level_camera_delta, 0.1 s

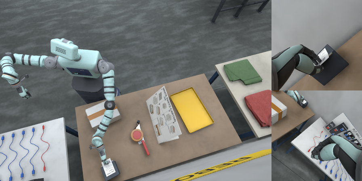R -833 1089 488, -4 98 17, 24 18 -95, 0, tips 13 37 104, 17 46 105, 4 42 105. L -269 1398 31, 22 86 -45, -38 50 77, 10, tips 13 -29 104, 18 -50 105, 3 -52 105. Base. Camera 1480, -2 90 43, 100 2 0

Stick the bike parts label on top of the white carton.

R500500499500500500500t500504499i501498499m500498499 L499491502501500500490t501491497i499507498m500504499 B500500500
